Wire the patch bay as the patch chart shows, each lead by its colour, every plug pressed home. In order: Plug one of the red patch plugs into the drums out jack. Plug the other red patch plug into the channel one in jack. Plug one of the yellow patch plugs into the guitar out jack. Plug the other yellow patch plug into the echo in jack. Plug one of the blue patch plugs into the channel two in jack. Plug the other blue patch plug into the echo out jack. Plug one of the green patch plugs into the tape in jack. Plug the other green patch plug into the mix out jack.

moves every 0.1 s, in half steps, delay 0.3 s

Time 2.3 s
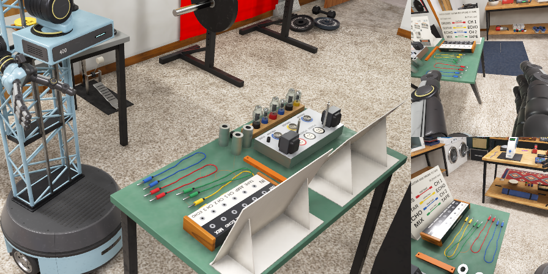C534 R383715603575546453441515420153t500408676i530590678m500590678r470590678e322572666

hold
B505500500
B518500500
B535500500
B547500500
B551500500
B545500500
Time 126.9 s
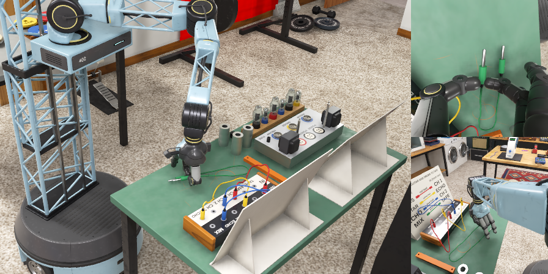C534 R499787606498600507467493594006t500490656i530597675m500518659r470595676e503678709

R547430488495524468500e493438507
R551434488495522468500e492442509
R557438487493522467500e492448509
R559444484493522467500
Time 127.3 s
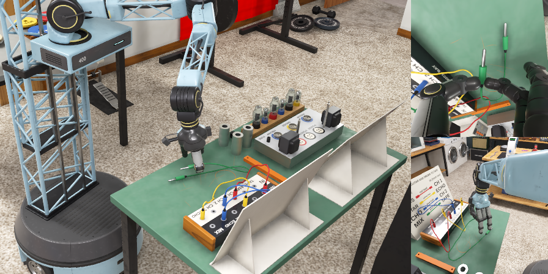C534 R506771604521598502482502598006t500490656i530596676m500518659r470595676e502663710

R563448484493522467500
R566452484495524468500
R570458484495524468500e493474517
R573462484493524467500e496484521
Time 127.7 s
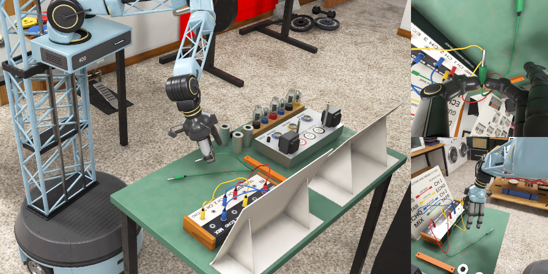C534 R518759601541591493499508600006t500490656i530596676m500518659r470595676e501653712

R576468483492522466500e498496521
R579474483492522466500e501504520
R582486482493522467500e504516519
R582500482493524467500
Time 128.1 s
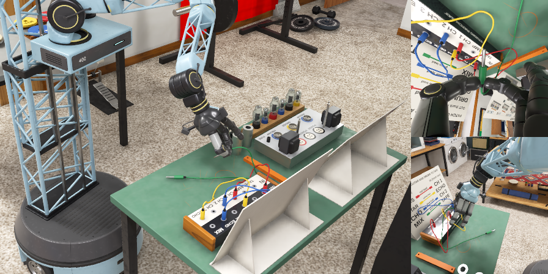C534 R533751598558579482517510598006t500490656i530596676m500518659r470595676e499647714

R580516484493524467500
R573536488490522467500
R557558494490522467500
R537572498492522468500e513612530
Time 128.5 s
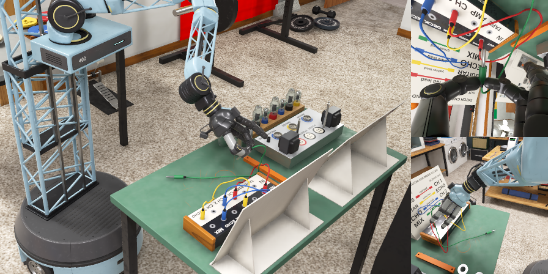C534 R547748595569566471532508594006t500490656i530596676m500518659r470595676e499649717

R518574502494522470500
R502562504494516477500
R496536502494510487500
hold
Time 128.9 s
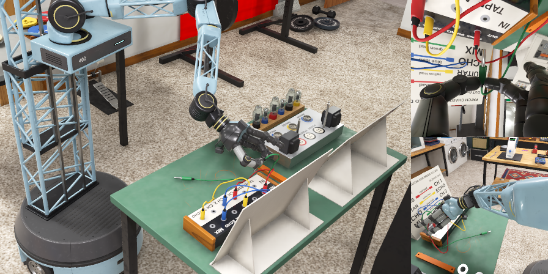C534 R560758592576547455550502587006t500490656i530596676m500518659r470595676e502663721

hold
hold
R497504498496500488500t500515489i500499501m500476487
R492506494494500477500
